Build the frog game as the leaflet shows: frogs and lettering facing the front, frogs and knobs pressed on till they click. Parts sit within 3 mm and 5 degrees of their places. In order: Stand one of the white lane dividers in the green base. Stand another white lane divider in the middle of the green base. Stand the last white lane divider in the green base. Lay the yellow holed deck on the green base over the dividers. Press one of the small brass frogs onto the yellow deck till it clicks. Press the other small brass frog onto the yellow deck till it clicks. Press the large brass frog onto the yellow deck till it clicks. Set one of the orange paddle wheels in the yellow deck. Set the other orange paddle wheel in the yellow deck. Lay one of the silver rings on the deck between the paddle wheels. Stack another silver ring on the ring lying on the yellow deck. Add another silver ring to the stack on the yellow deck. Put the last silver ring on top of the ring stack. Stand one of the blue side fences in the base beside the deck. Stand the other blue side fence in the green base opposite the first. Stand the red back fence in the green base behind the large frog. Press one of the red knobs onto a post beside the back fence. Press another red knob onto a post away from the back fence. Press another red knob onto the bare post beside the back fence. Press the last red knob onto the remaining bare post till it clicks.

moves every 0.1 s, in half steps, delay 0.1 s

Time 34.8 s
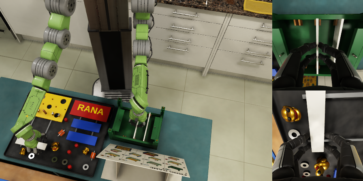C560 R361836356499600500524500597041t519471646i518529647m482529646r482471646e385746425 L499827386498600501597503474000t519507646i518491646m482492646r482508646e505755462

hold
hold
R500496502t500504500i500495500m500495500r500505500 L500504502t500486493i500518491m500523488r500480490
Rt500510500i500489500m500490500r500510500 L500510502t500501500i500501500m500501500r500499500
Rt500511500i500489500m500489500r500511500 L500510502i500499500m500499500r500501500
Rt500503499i500494498m500494498r500506498 Lt500501500i500499500m500499500r500501500
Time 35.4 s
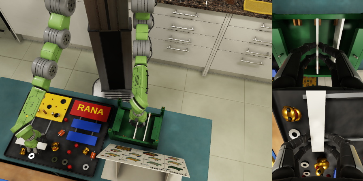C560 R361836356499600500524500597034t519475647i518525647m482525647r482475647e385746425 L499828386498600501597503474002t519508646i518490646m482491647r482509647e505755462

Rt500513495i500478491m500478492r500520492 L502498502t500501499i500499499m500499499r500501499
R502494504t500523489i500464481m500465482r500534483 L502490502t500502499i500498499m500498499r500502499
R504472504498500500500t500527488i500462480m500462481r500538481 L502464502t500505500i500495500m500495500r500505500
R511450507494500501500t500526488i500463481 L500440504t500505501m500495500
R529444513486500503500m500464483e533548563 L500438504i500498501m500497500
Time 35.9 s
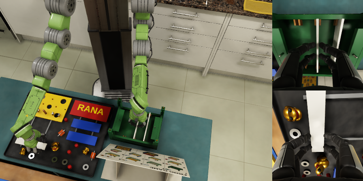C560 R362832356499600499524501597031t519476646i518523646m482523646r482476646e387747429 L499823386497600501597503474010t519512646i518486646m482487647r482513646e505753463

R550444519477500506500r500537482e545570584 L500450504
R565448523473500507500m500464482 L502460504
R579446526465500508500 L502476502
R594446531457500510500
R604442534451500511500
